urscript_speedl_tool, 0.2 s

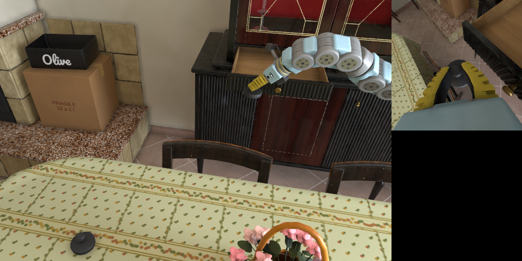R 222 539 990, -56 73 40, 58 0 81, 19. Base. Camera 810, 0 61 80, 100 -1 0

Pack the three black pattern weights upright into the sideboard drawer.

speedl(in_tool([0.220, 0.128, -0.108, -0.32, 0.01, 0.31]), a=5)
rq_move(240)
set_base([0.000, 0.000, 0.00])
